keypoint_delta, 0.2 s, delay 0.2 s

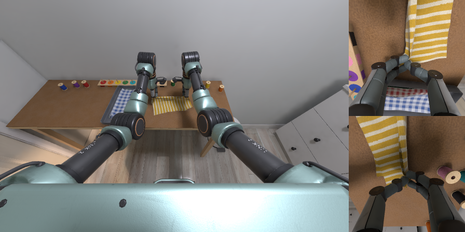R 71 539 517, -1 100 0, -2 0 100, 0, tips 0 -5 142, 12 7 145, -12 8 145. L -125 539 513, 0 100 0, 2 0 -100, 0, tips 0 3 142, 12 -5 145, -12 -5 145. Base. Head 0 56. Camera 590, 0 83 56, 100 0 0

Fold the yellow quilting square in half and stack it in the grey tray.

R500516503500501501500501501t500515492i500486493m500486494 L500516502500501501500501501t500484490i500514493m500514493 B500500500
